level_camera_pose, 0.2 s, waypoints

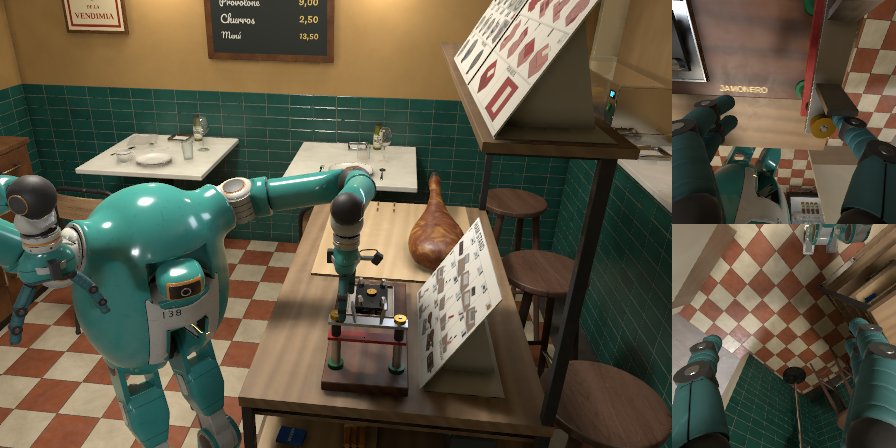R -484 574 815, 0 100 0, 73 0 69, 126, tips 0 -75 146, 12 74 147, -12 74 147. L 29 703 1083, -1 100 0, -10 0 -99, 101, tips 0 60 145, 12 -58 147, -12 -58 147. Base. Camera 1767, 1 42 91, 100 -1 0
R379643454500600500573500569126t500500500i500500500m500500500 L507676521499600500490500401101t500500500i500500500m500500500 B500500500

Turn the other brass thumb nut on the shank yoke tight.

R379643454500600500572500569126 L501676523499600499490499401104t500502500m500501500
